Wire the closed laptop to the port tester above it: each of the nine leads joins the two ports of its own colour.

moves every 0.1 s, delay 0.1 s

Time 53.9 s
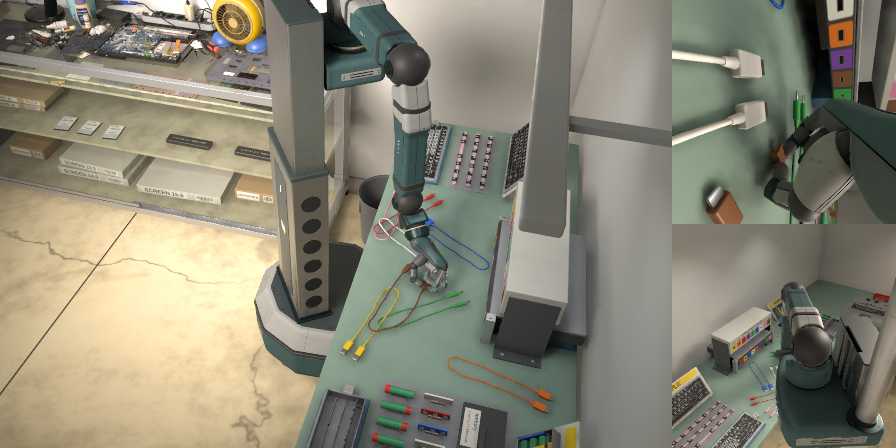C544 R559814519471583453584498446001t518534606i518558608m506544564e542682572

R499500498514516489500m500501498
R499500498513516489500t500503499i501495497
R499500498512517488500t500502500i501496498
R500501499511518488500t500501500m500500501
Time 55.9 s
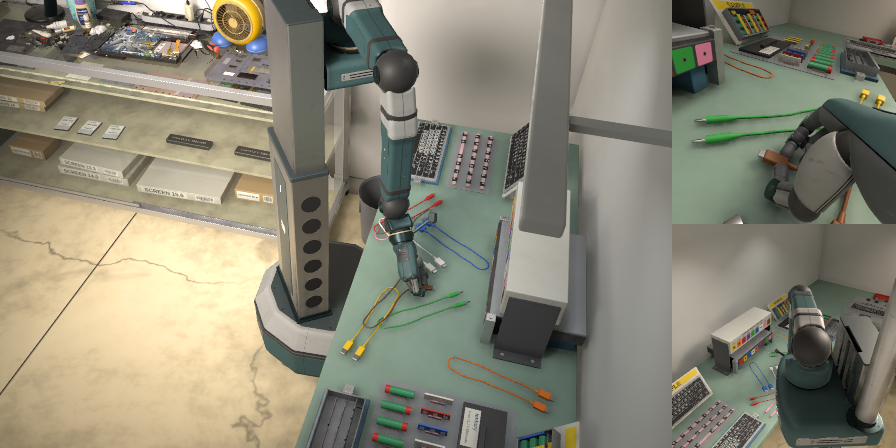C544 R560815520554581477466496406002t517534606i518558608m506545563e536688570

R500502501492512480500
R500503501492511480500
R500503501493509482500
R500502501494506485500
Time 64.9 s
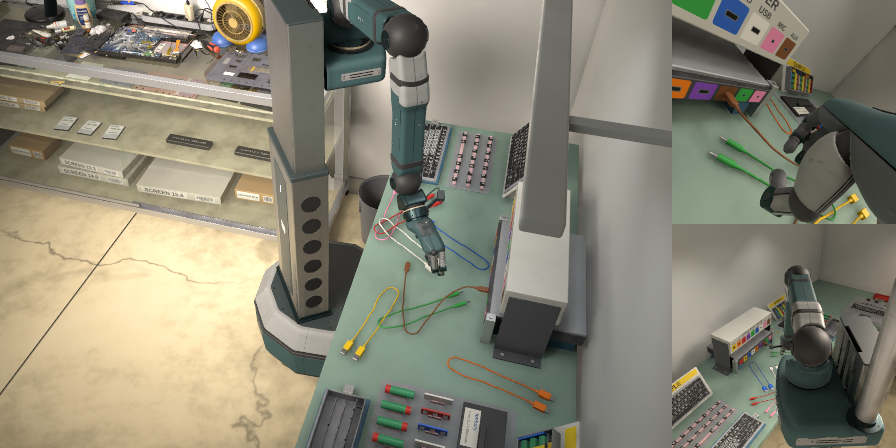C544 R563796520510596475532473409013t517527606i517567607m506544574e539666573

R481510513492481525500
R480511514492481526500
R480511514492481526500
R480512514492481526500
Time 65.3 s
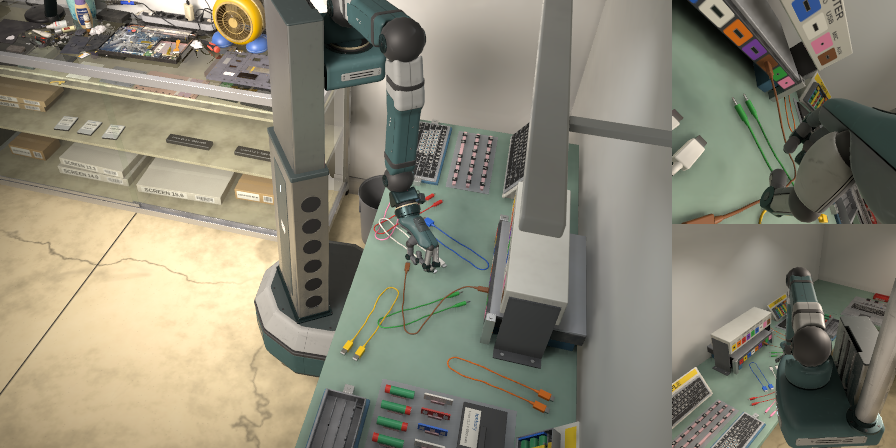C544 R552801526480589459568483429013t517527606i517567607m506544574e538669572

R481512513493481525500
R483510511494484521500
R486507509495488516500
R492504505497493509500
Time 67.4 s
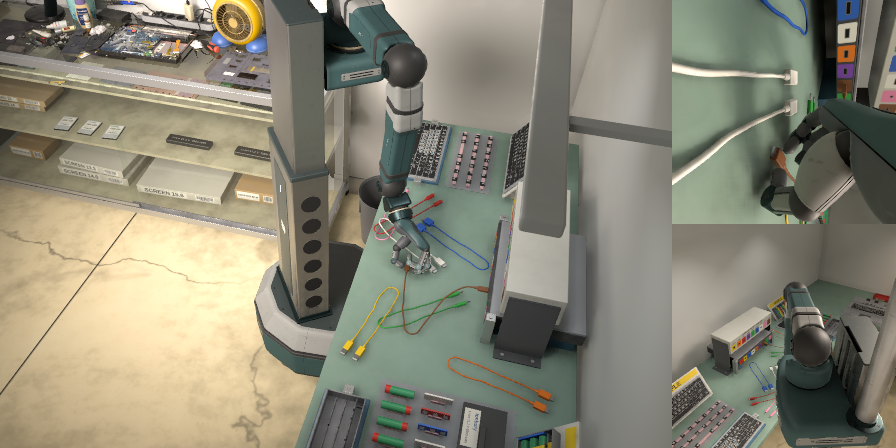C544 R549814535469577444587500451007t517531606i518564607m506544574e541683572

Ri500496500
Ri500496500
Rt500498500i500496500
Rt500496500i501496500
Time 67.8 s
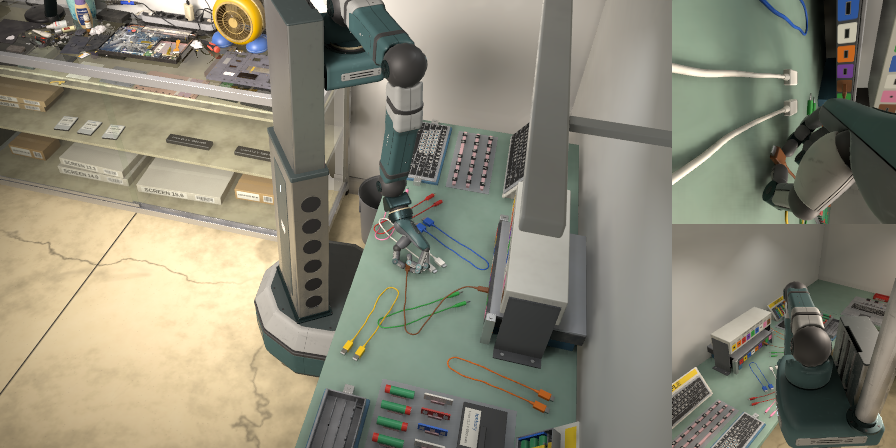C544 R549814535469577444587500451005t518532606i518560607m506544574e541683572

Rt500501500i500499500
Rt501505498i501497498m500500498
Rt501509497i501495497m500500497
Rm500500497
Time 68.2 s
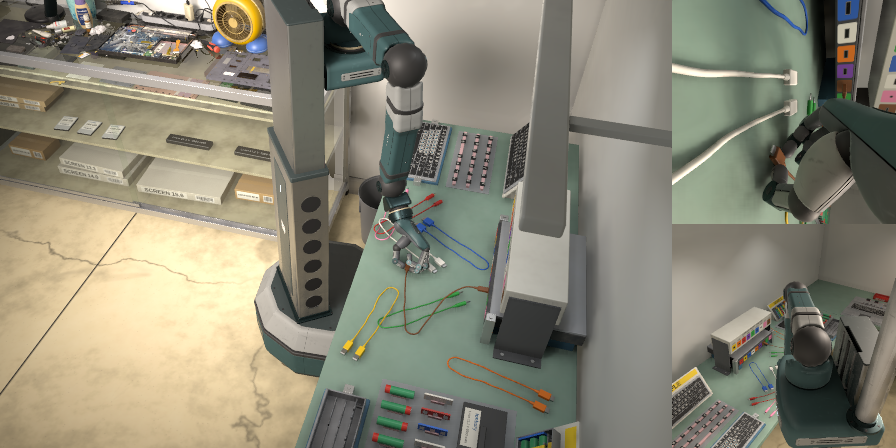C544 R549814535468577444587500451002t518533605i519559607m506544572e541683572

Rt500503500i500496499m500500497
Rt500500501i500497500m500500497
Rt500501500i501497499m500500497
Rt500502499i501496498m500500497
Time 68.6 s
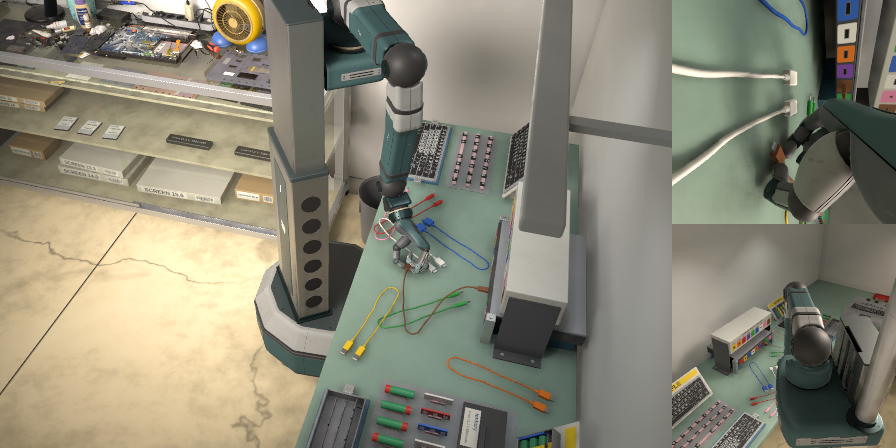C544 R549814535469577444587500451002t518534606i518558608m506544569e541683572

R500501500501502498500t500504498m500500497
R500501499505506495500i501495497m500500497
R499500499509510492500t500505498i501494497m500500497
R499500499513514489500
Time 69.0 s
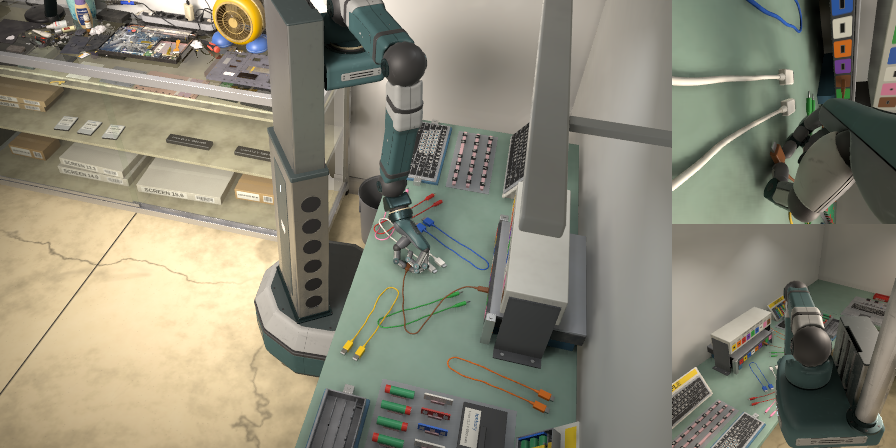C544 R549814535470583452583498444002t518534605i519558607m506544565e540681571

R499500499514517487500t500502499i500496498m500501498
R499500498513518487500t500501500i500498499
R499500499513518487500m500501500
R499500499512519487500m500500501
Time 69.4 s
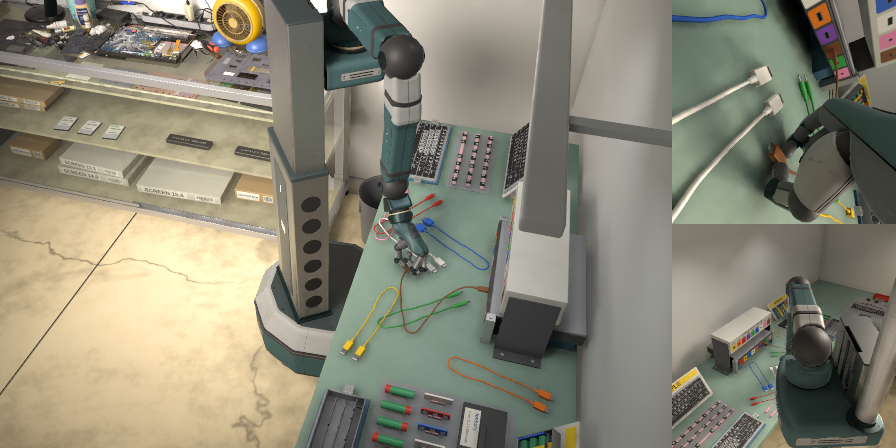C544 R549815536479596480562498422003t518534606i518559608m506545563e538676571

R499501499510520487500i501497498m500500502
R498501499508520487500
R498500499507520486500
R499500500506521486500
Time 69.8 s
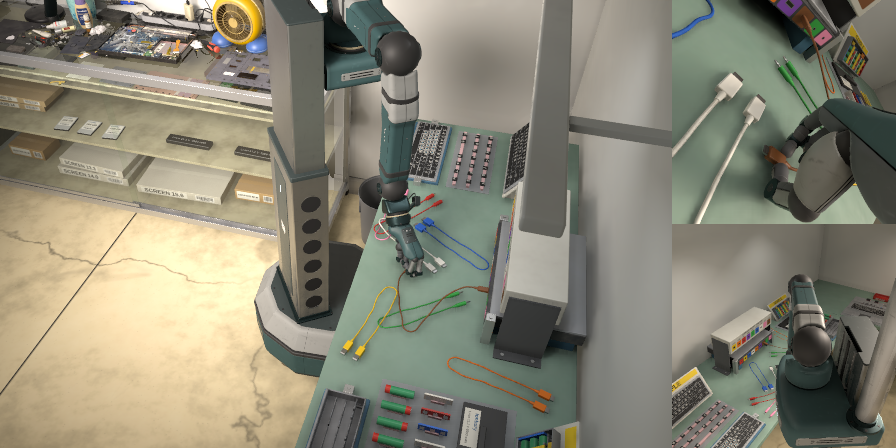C544 R549815536493600495540498408003t518534606i519559607m506545565e536675571

R499500500504521486500
R498501501503520485500
R498501501502520485500
R498501501501520484500
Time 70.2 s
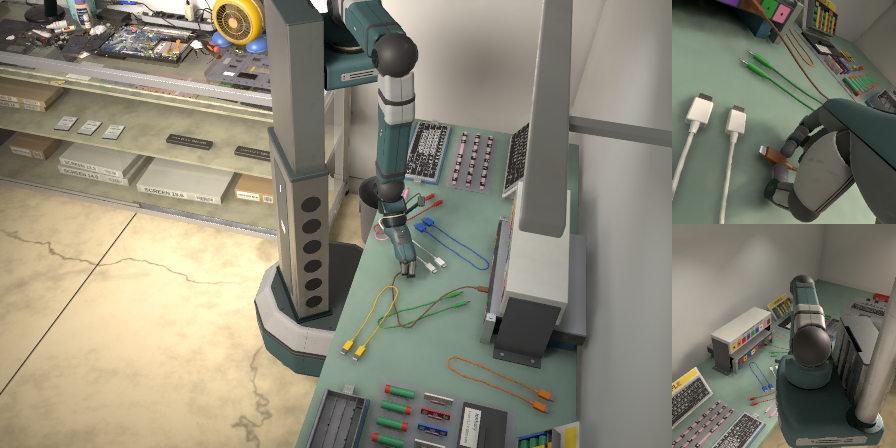C544 R550815536517599499506498400003t518534606i519559607m506545565e534676570

R499501501499520483500
R499501501498519483500
R499501501496518482500
R499501501494517482500i500497499
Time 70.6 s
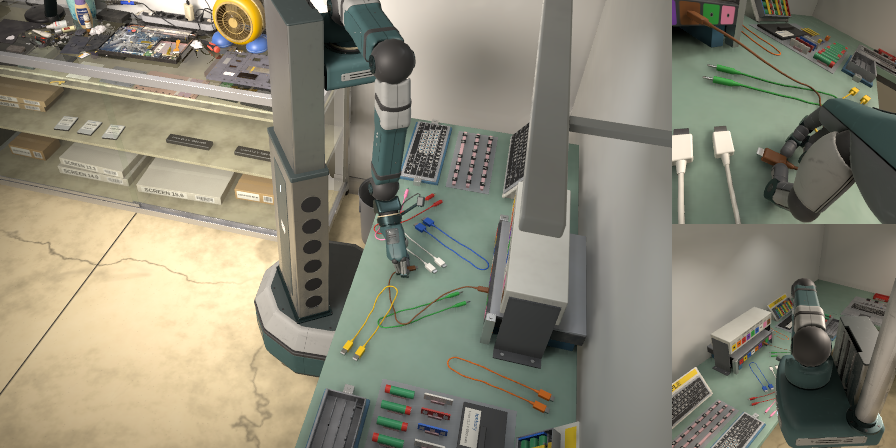C544 R550815536537592490480497402003t518534606i519559607m506545565e533681569

R499501501493516481500
R499502502492515481500t500503499i500496499m500500499
R499502502491514480500i501495498
R499503501491513479500t500504498m500500498
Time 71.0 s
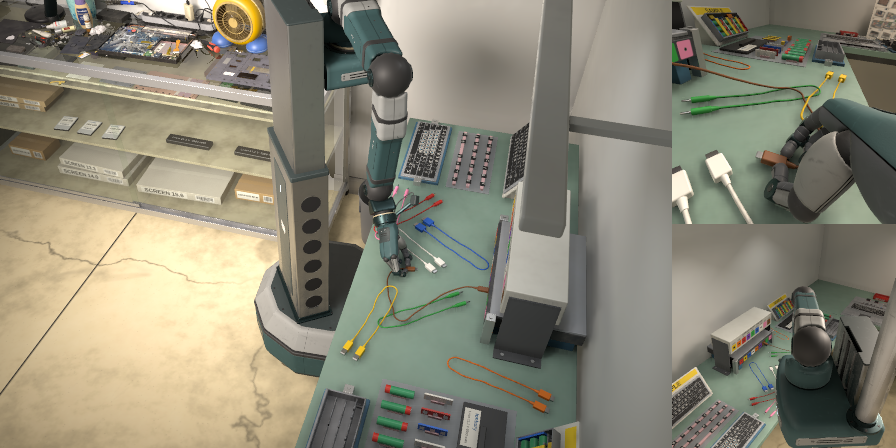C544 R551815536557576470458496409003t518534606i518558607m506545564e533690569

R500503501492511481500t500505498i501494497
R500503501494508484500
R500502500496506489500
R499502500498503495500t500507497i501493497
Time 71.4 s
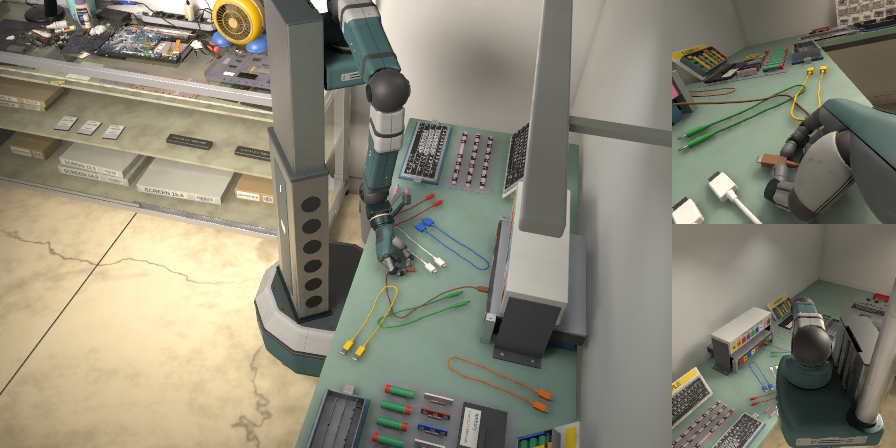C544 R551814536569558456446500416002t517534606i518558607m506545563e532699570

Rt501507497
hold
hold
R501499501t501512494i502489494m500500501
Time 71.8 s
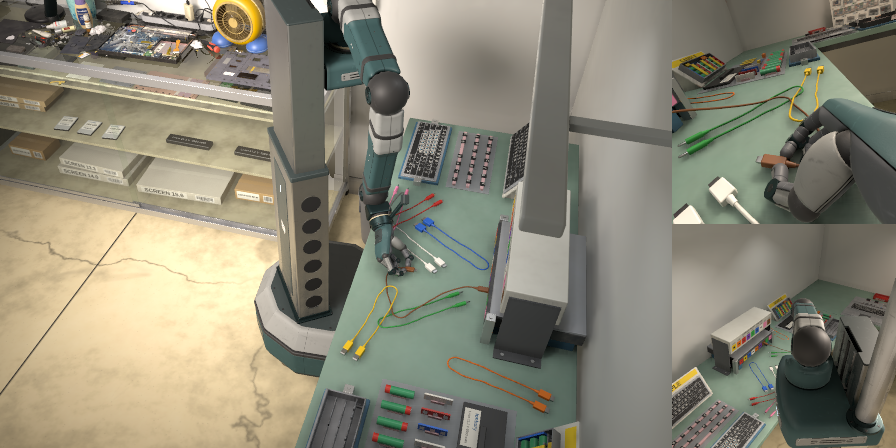C544 R551814535569557455446499416002t518534606i518558607m506545562e532700570

R501494501t502518489i504483489
R501482500t502518490i504484490
R503471497500500500500t502514493i503487493m500501499
R509465487501498501500t501510495i502491495
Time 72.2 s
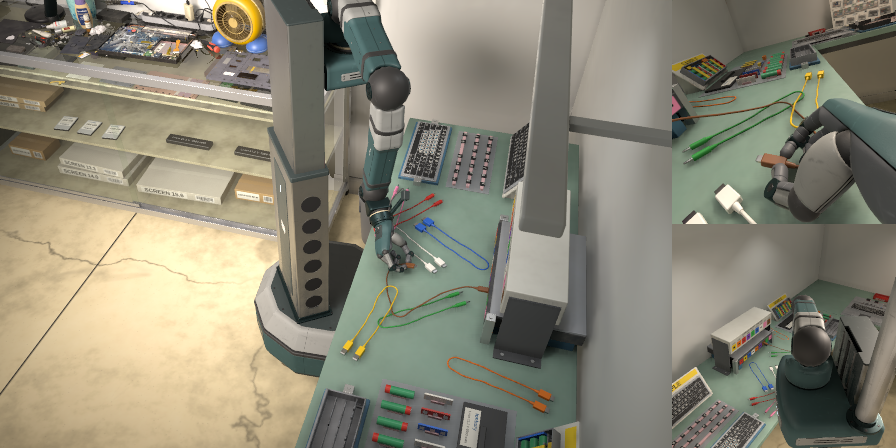C544 R551807535569557456446500416002t518534607i518558608m506545563e533693570

R516465474501497503500
R522468465502496504500
R525472462503495504500
R525473461503495504500i501490495
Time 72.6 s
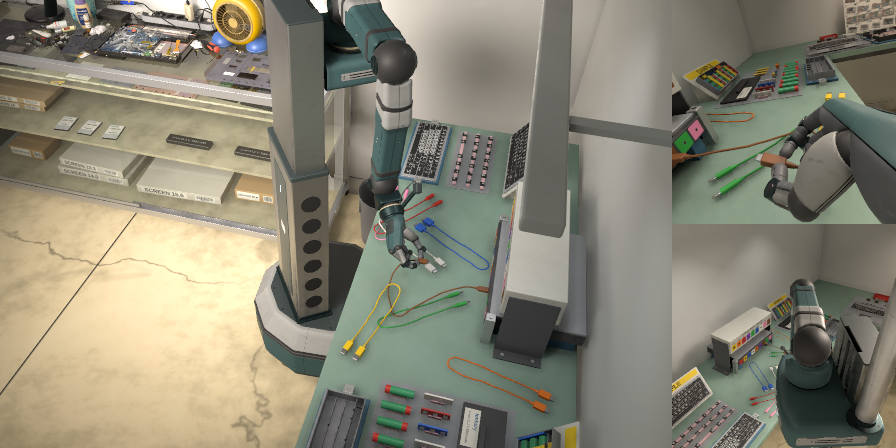C544 R560794522569562461451500413003t518534607i519558608m506546562e535676570

R524473461502495505500t501513493i502488493
R524474460502495505500t500511495i502490495
R524474460503496504500t501513493i503488493
R524474461503496504500t501515492i502487492
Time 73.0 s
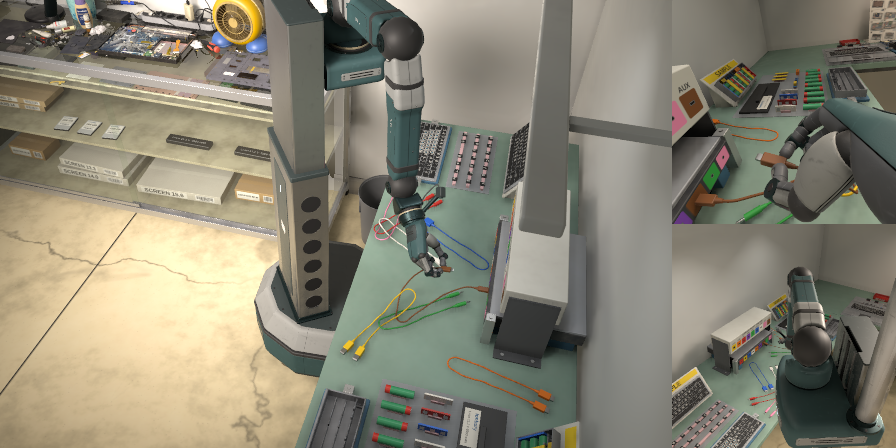C544 R572782504566568469457501410002t518534607i523557608m506546562e538666573

R524474461502496505500t502516491i501485490
R525475460502496505500t502518489i498484489
R524479462502496504500t503520488i500482487
R521491472501497503500
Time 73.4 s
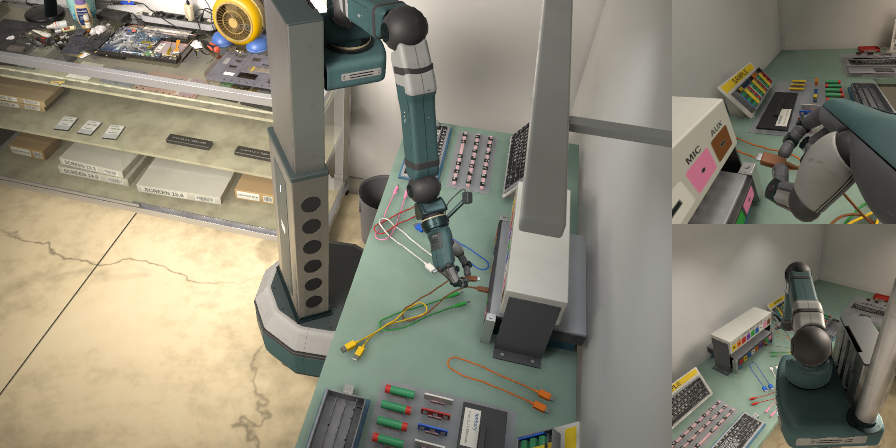C544 R581773489564573474462501407002t517534607i520557608m506546562e540663574

R517505483501497502500
R512512491i503482487
R508512496500499500500t504518489i503483488
R504508499t503514492i502487491
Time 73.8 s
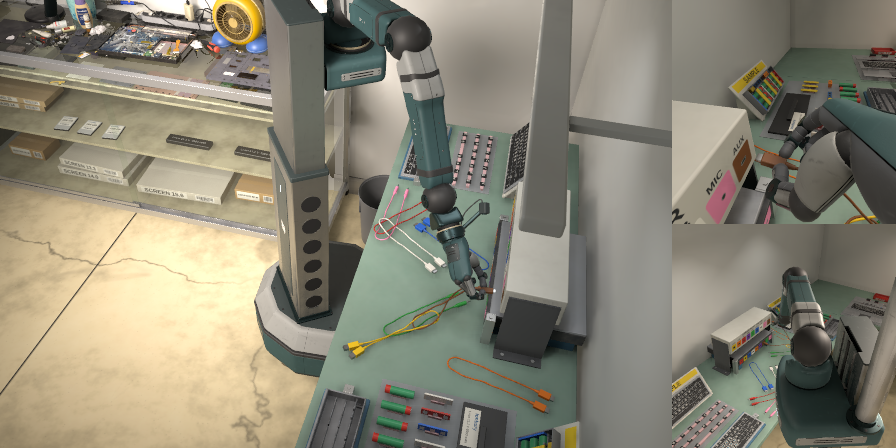C544 R587777484563574477465501406002t518534607i518557608m506546562e542669574

Rt502510494i502490494m500500499
Rt501510495i502491495
Rm501500500
Rm500500501
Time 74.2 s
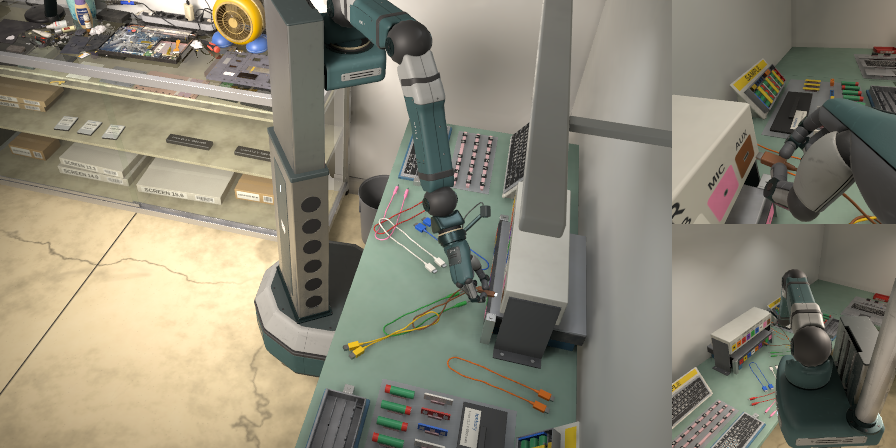C544 R587777484563574477465501406002t518534607i519557608m506546561e542670574

hold
hold
hold
R501498499499497503500
R503497499498495506500
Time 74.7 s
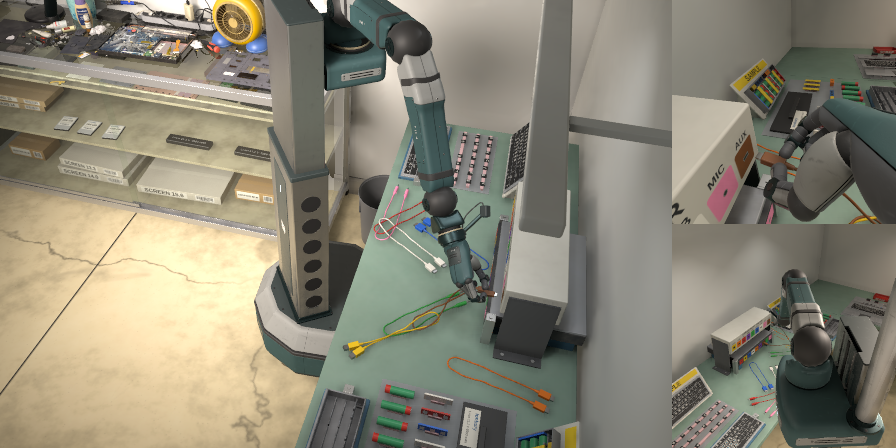C544 R587777484562575478467500406002t518534607i519557608m506546562e542670574

R505496499498493508500
R507497498499493508500
R506498498
R504499499
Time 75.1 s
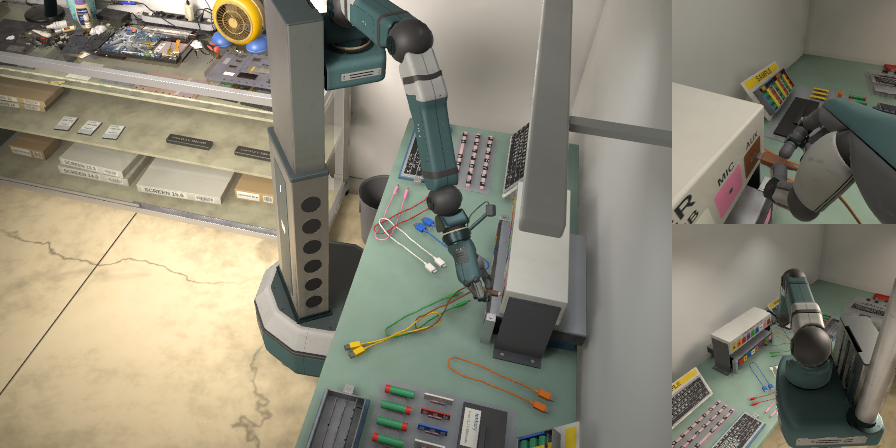C544 R590776484557580481475495403002t518534607i519557608m506546562e543670574

R503499500
R503500500
R503500499499500500500t501512493i502489493
R503500499t501514492i502488492
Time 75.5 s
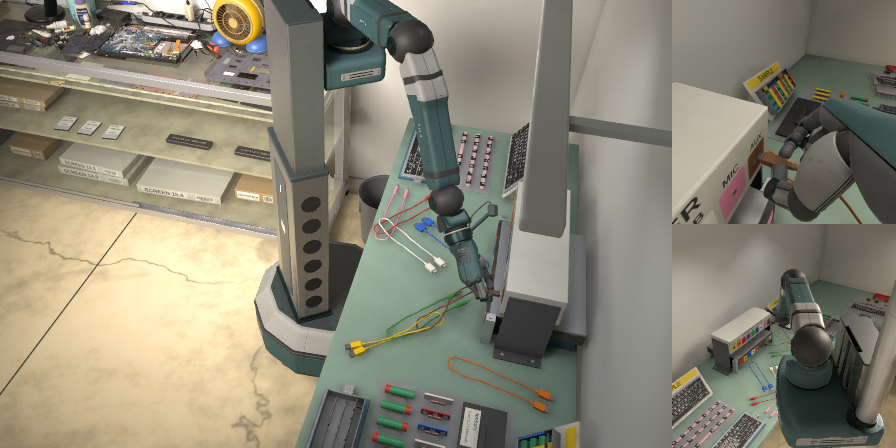C544 R590776483557580481475495403002t518534607i520557608m506546562e543670574

Rt502515491i502486490
R502500500500500500500t503517490i501484489
R502499501t503519489i502483488
Rt504520488i504482487
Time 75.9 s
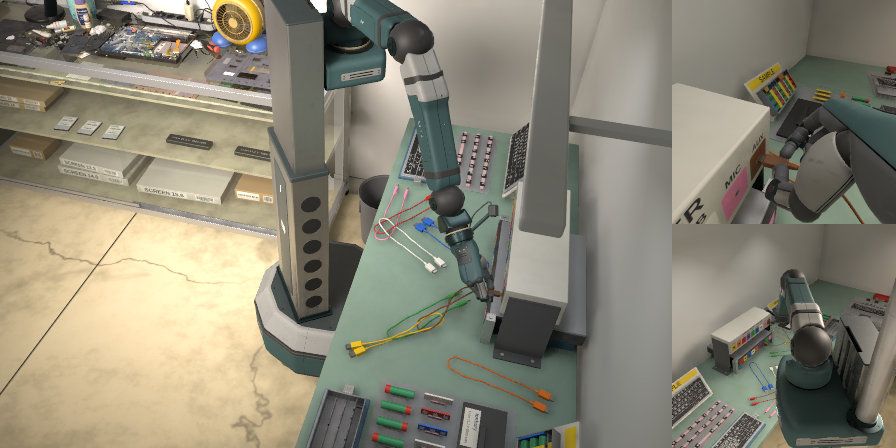C544 R591776484557580481475495403002t517534607i518557608m506546562e543670574

hold
R502500499
hold
hold
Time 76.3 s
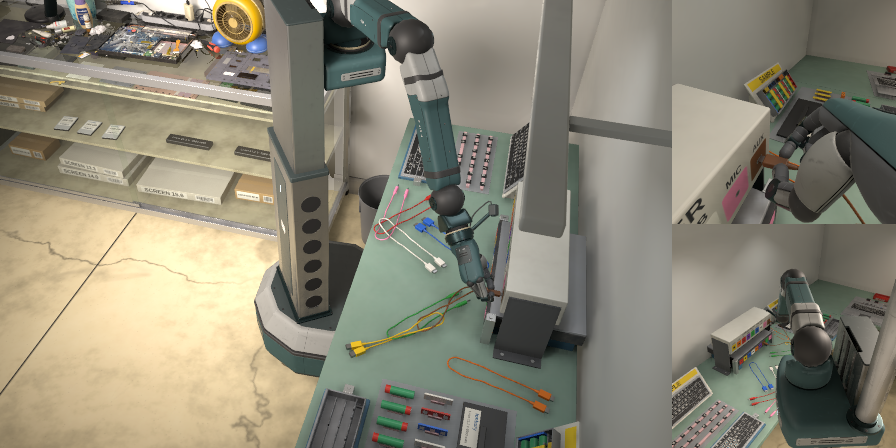C544 R591776483557580481475495403002t517534607i519557608m506546562e543670574

R503500500t504522486i504480485
R503500500500500499500t505524485i505479484
Rt505524484
hold
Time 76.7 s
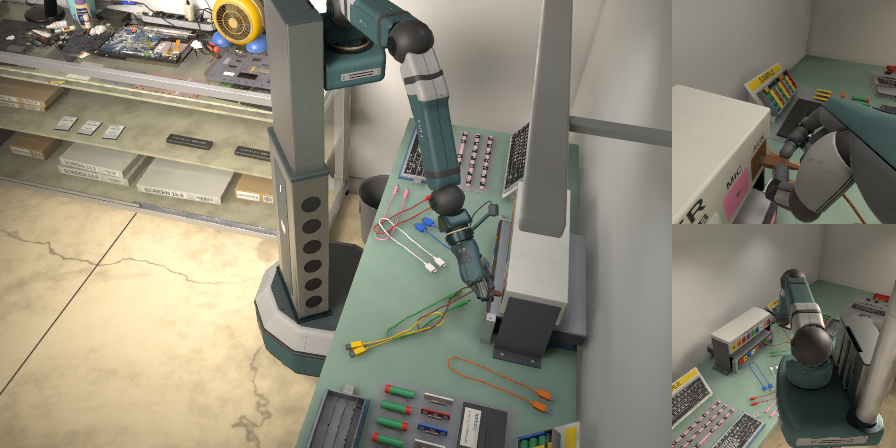C544 R591776484558579481475495403002t517534607i518558608m506546562e544670574

R503500498
hold
R504500498
hold
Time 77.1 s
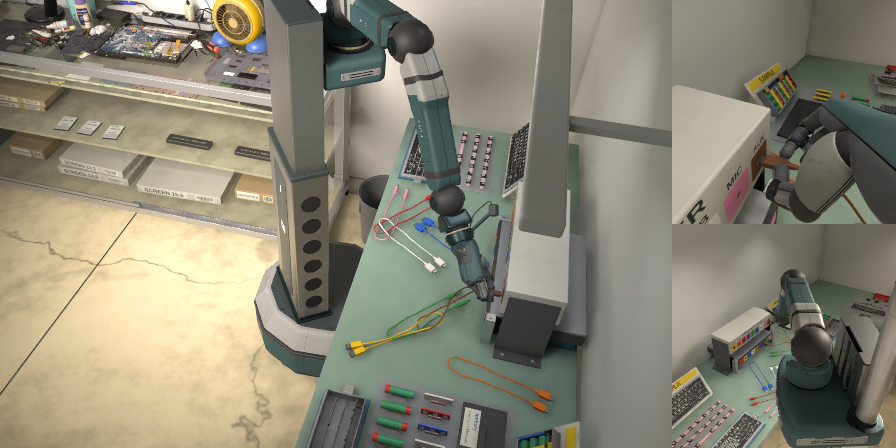C544 R591776483558579481475495403002t516534606i518558608m506546562e544670574

R504500499
R505500499
hold
hold
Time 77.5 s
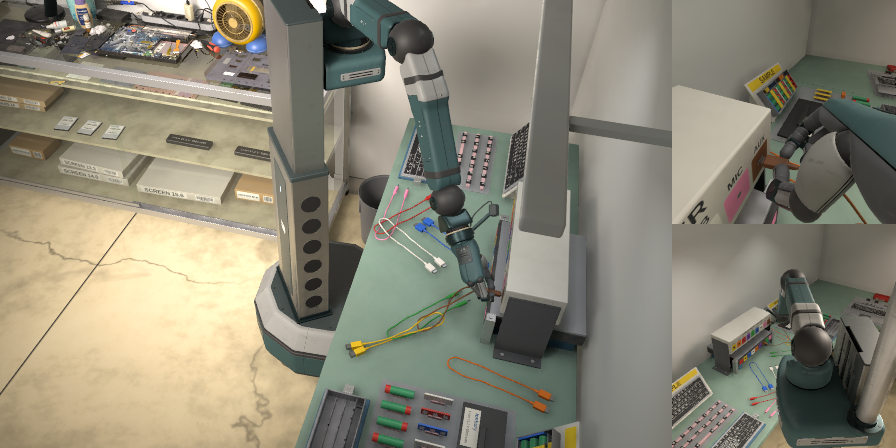C544 R591776483558579481475495403002t516534606i518558608m506546562e544670574

hold
R505500498
hold
R505500498
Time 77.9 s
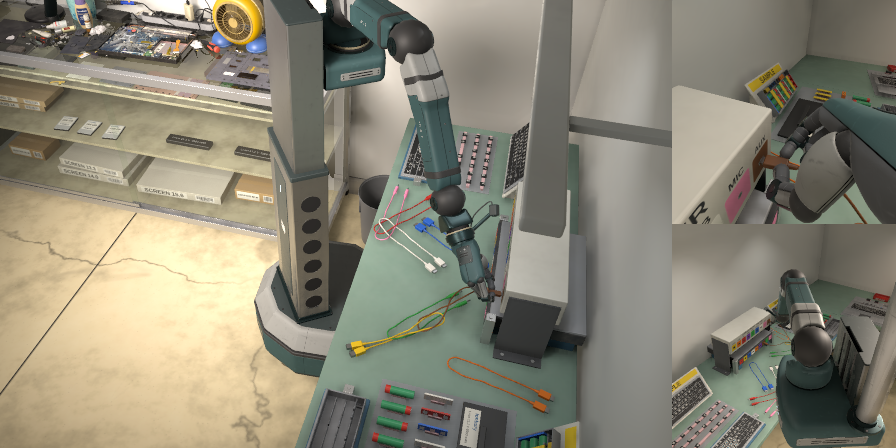C544 R591776483558579481475495403002t516534606i518558608m506546562e544670574

hold
R506500499
hold
R506501499
hold
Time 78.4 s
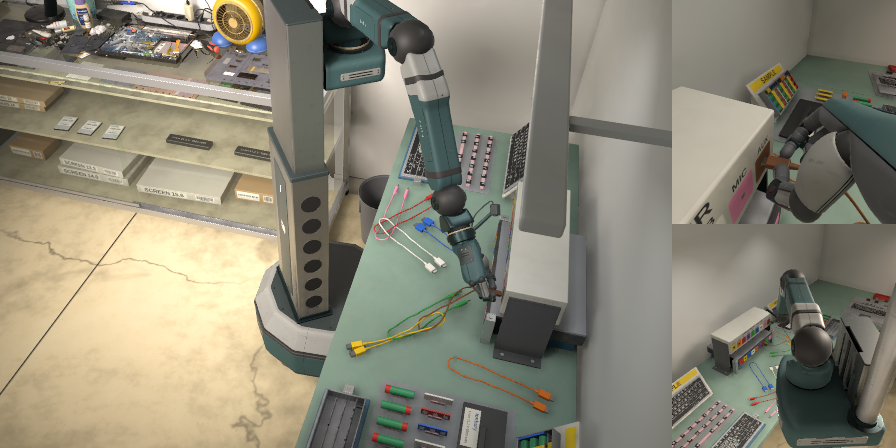C544 R592775483558579481475495403002t517534606i518558608m506546562e544670574

hold
hold
R502501499
R502502499
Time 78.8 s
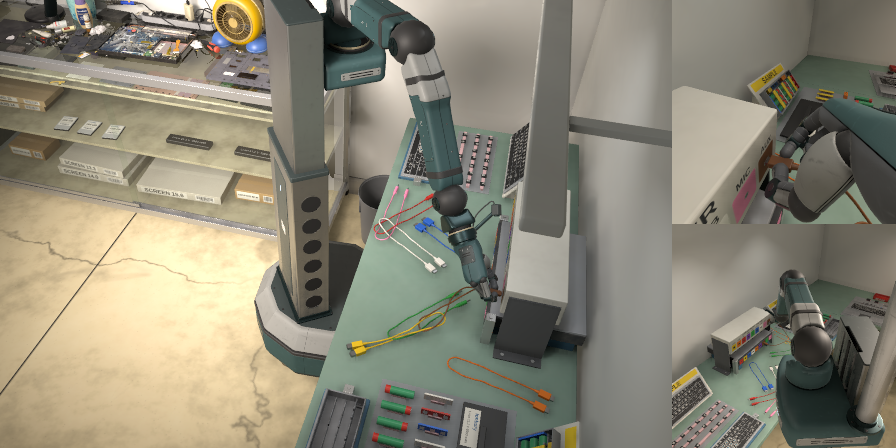C544 R593776483558579481475495403002t517534606i518558608m506546562e544671574

hold
R502502499
R503502500500500499500
hold
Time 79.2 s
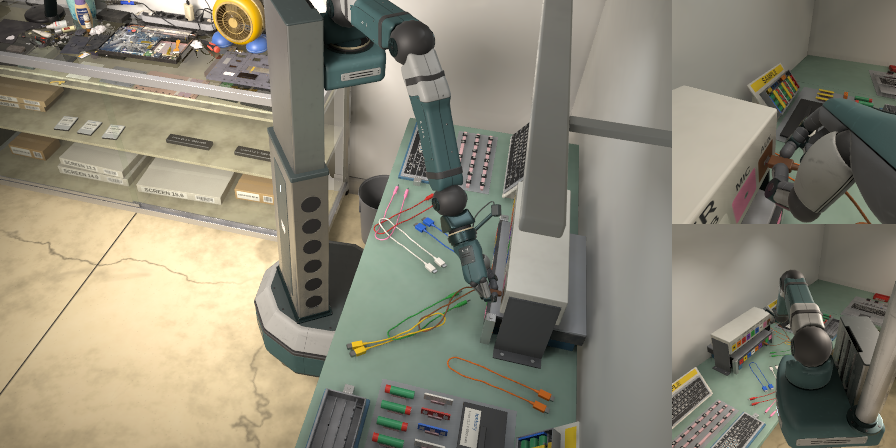C544 R593776483558579481475495403002t517534606i518558608m506546562e544671574

hold
R503501499
R504501498
R504501497
hold
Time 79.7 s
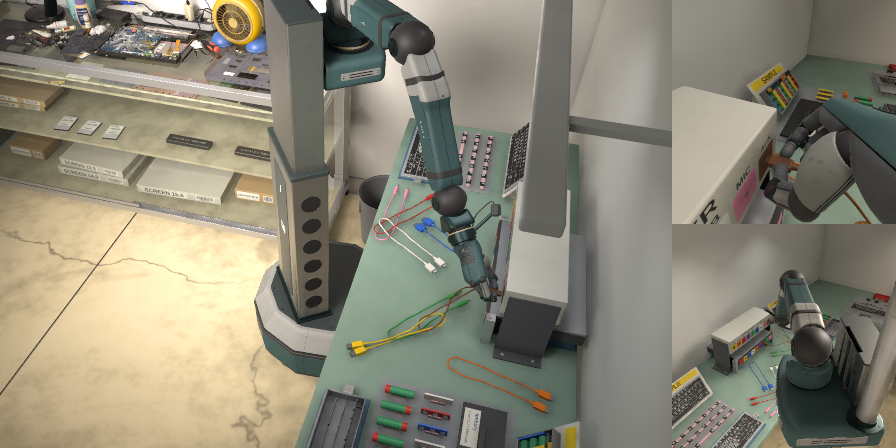C544 R593776483559579481475495403002t517534606i518558608m506546562e544671574

hold
R505502498
R505502499
hold
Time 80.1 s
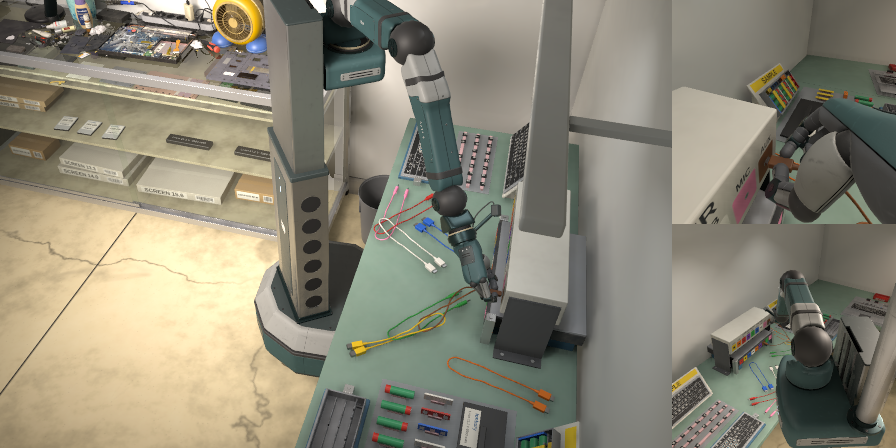C544 R593776483559579481475495403002t517534606i518558608m506546562e545671574

R504501499
hold
hold
hold
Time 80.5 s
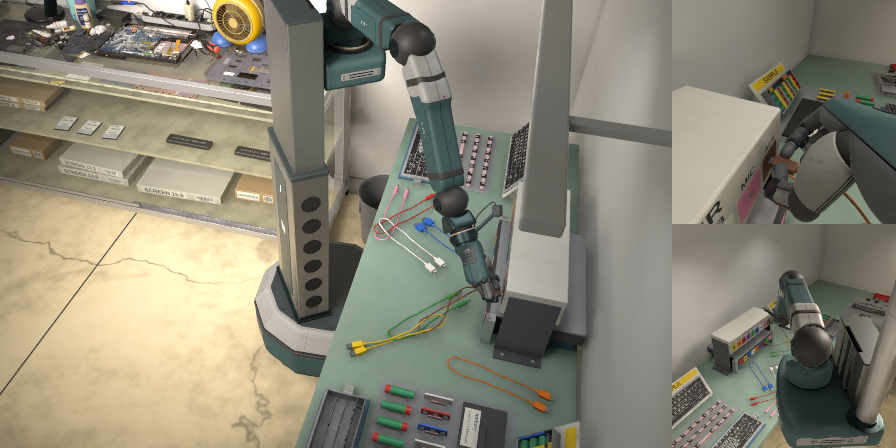C544 R594776483559579481475495403002t518534607i518558608m506546562e545671574

R501500501t502513494i503488493
R499499502t499500500i500499500
R500500502500500500500t500497500i497502500
R500500502t500494501i494504499
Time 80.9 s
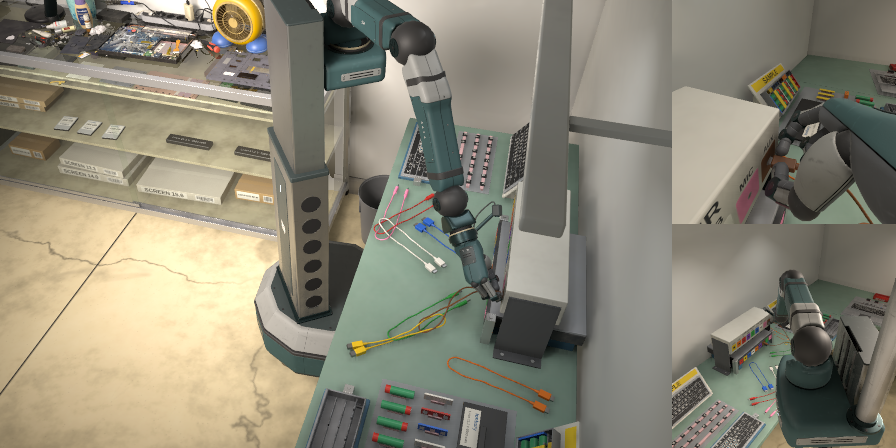C544 R594776484559579481475495403002t517535606i520558609m506546562e545671574

Rt500495500i498504499
Rt500498500i499504500m500499502
Ri500502500m500498506
Rm500498507
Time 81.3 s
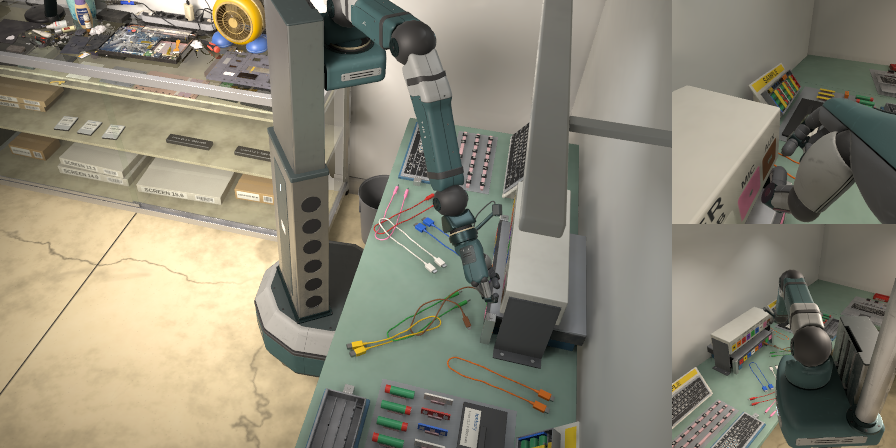C544 R594776484559579481475495403008t518530607i518563608m506544565e545671574

Rm500499507
Rm500500506
hold
hold
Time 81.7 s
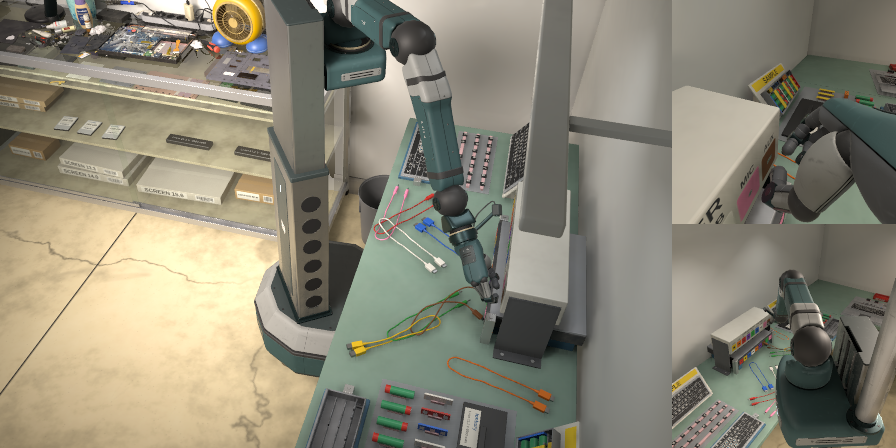C544 R593776484559579481475495403008t518530607i518563608m506543573e545671574

R496501501500501500500m500500501
R492502501
R490503501500501500500
R490503502500501500500
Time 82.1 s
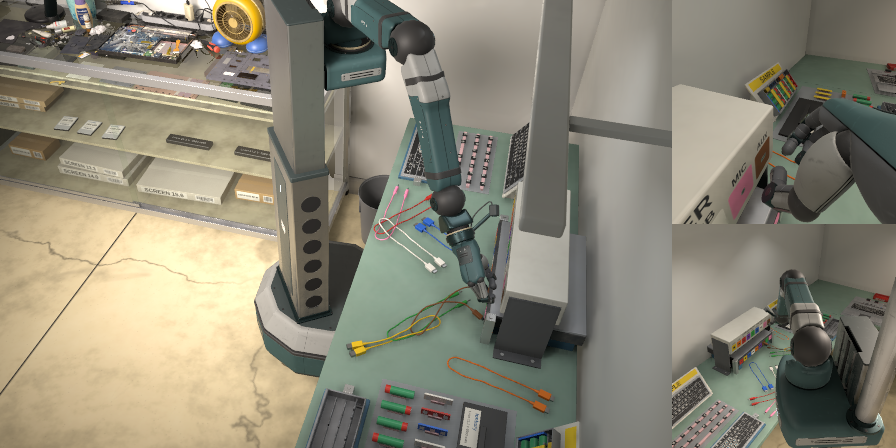C544 R591777484558579480474495404008t518530607i518563608m506543574e543670574

R491503502500501500500
R491502502500501500500
R494501501500501500500
hold
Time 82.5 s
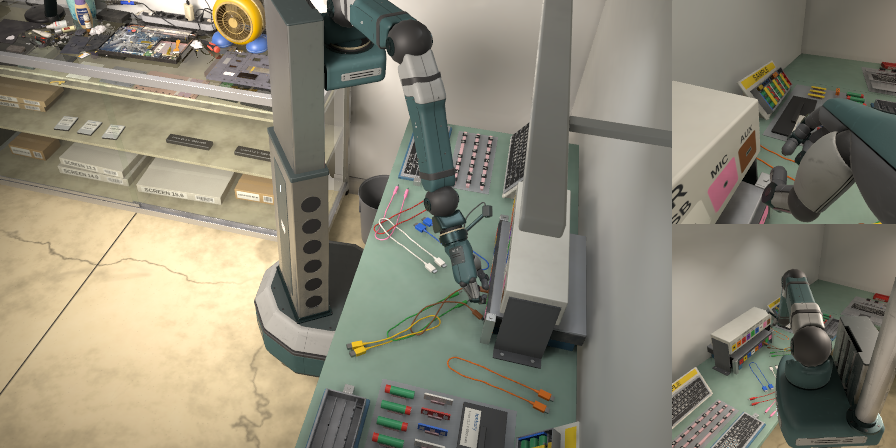C544 R587778485558579479472495404008t518530607i518563608m506543574e542670574

R500500500
hold
Rt500505500i500495500
hold
Ri500495500
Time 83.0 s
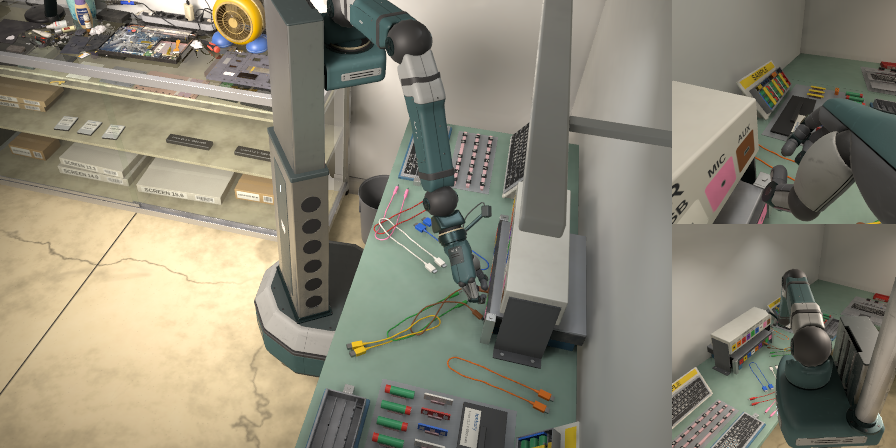C544 R587778485558579479472495404002t518534607i518560608m506543574e542670574

Rt500502500i501494500
Ri501494500
Rt500501500i501494500
Rt500502500i500496499
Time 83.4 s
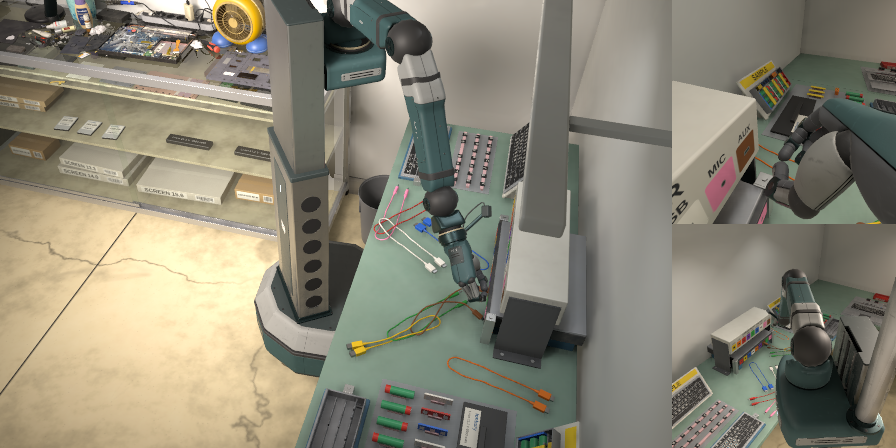C544 R587778485558579479472495404000t518536607i519553609m506543574e542670574

Rt500503500
Rt500503500
Rt500504500i500499500
Rt500505500
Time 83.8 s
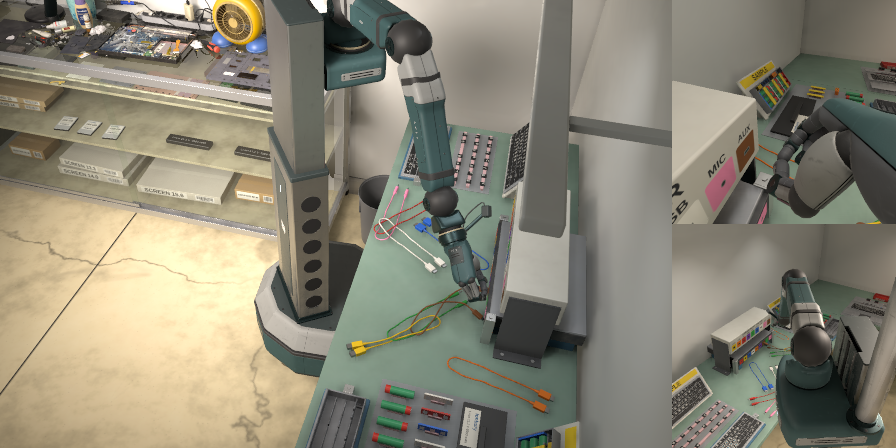C544 R587778485558579479472495404000t517540607i519552608m506543574e542670574

Rt501506496i501494496m500500499
Rt501502498i501496498m500500497
R499500500500499501500t500501498i500497498
R498500502498495506500t500498500i500502500m500500499
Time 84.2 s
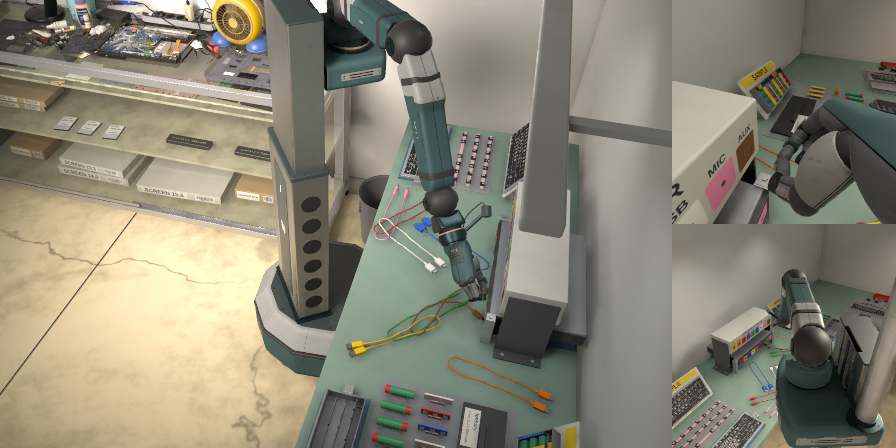C544 R587778485558579479473495404000t518540606i519551608m506543571e542670574

R496499504496491512500t500492500i499510500m500500502
R495499505494486518500t500489501i498514500
R494500507493482523500t500490500i499512500m500500502
R493500508493480525500i499506500
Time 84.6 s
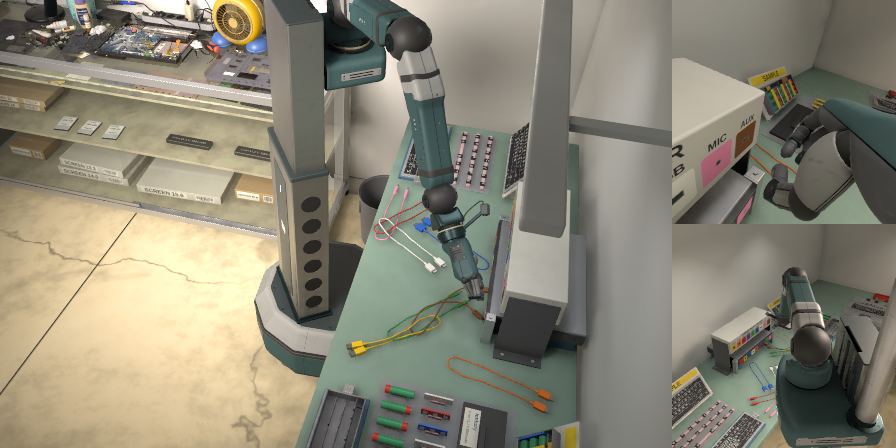C544 R584778487537591482499481402010t517529607i518565608m506543573e542667574

R493500508493480525500
R494500508493479524500
R494501508493479524500
R494501508493479524500
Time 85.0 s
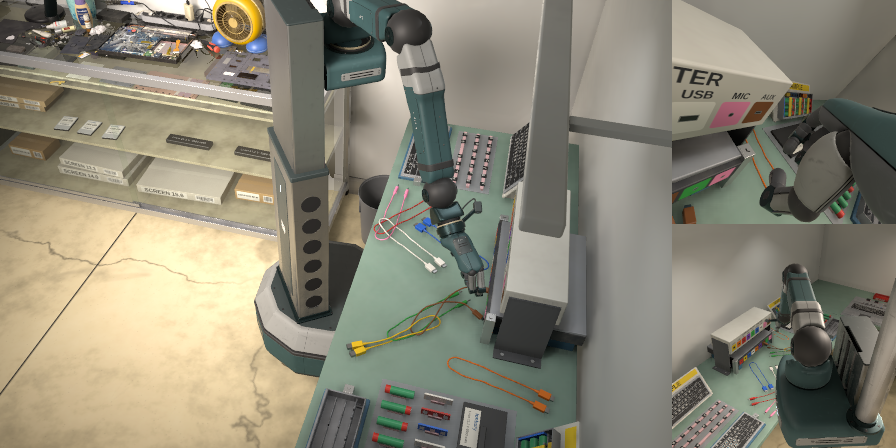C544 R580779490512597479532476408012t518528606i517566608m506543574e542664575

R494502509493479524500
R493502509492478524500
R493502509492478524500
R493501509493478523500
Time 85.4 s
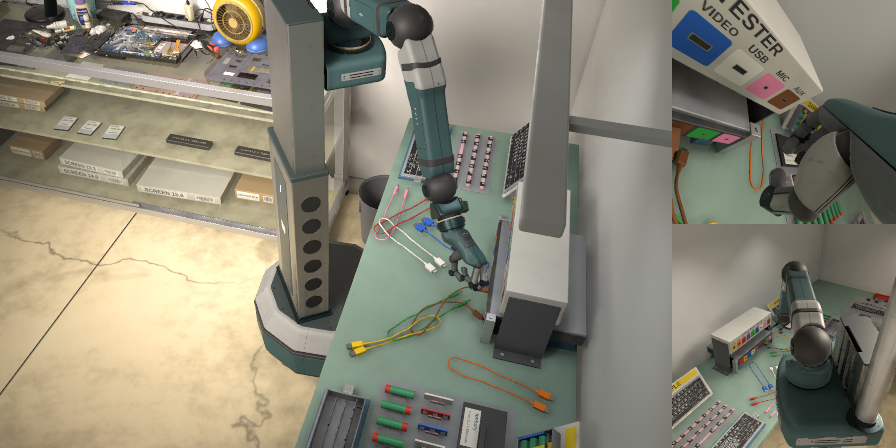C544 R576779493486593467566484427012t518528606i517566608m506543574e542661576

R493502509493479523500
R492503509493478523500
R491503510493478523500
R491503510493478523500
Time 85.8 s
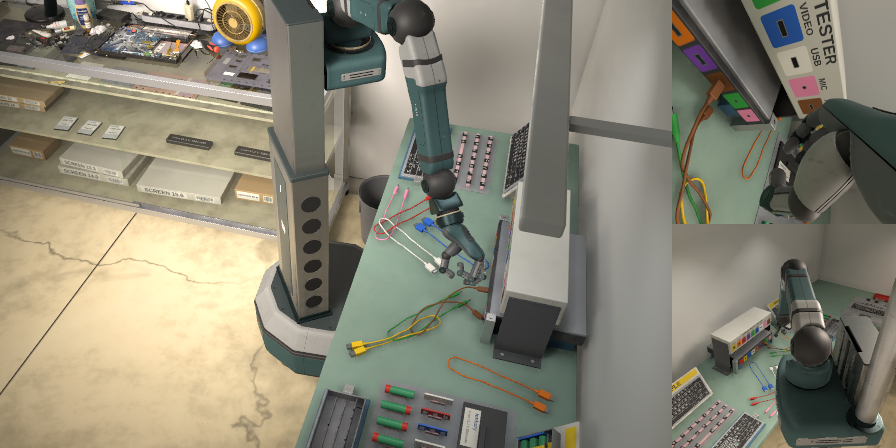C544 R572780496470581450588503453012t518528606i517566608m506543574e543659577

R491503509493478523500
R490503509492477523500
R490503509492477523500
R489504510493478523500
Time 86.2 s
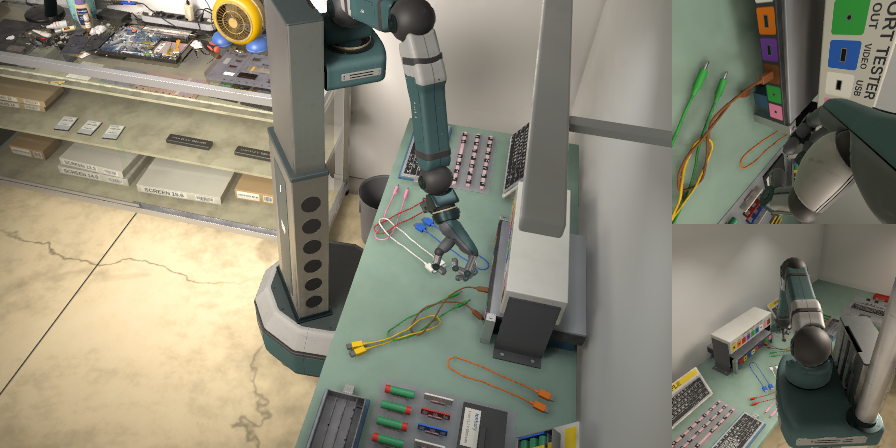C544 R568781500466563430593531482012t518528606i517566608m506543574e543658577

R489503509493478522500
R490503507494481519500
R492502506496486515500
R495501503498492508500
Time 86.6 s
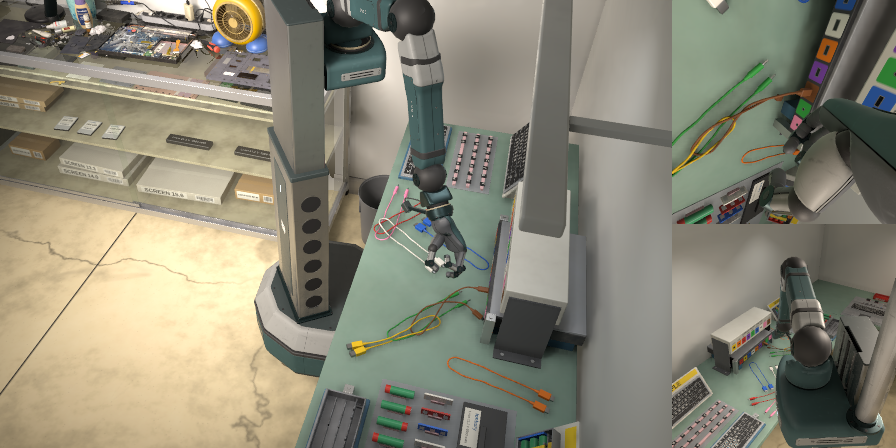C544 R564781502472547416583555503012t518528606i517566608m506543574e543658577

hold
hold
hold
R498503499503506495500t500501500
R497506497506513489500
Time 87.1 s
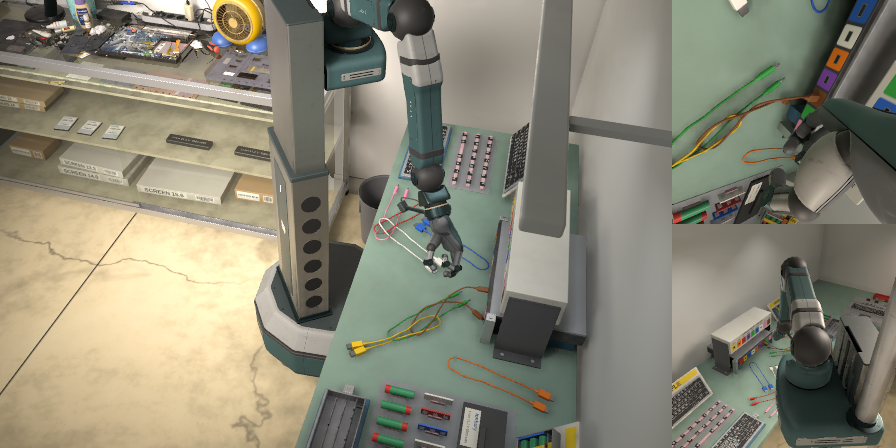C544 R564781503472546416582556504012t518528606i517566608m506543574e542658577

R496509496508520484500
R495511495510524481500
R494511495510526480500
R493512495510527479500
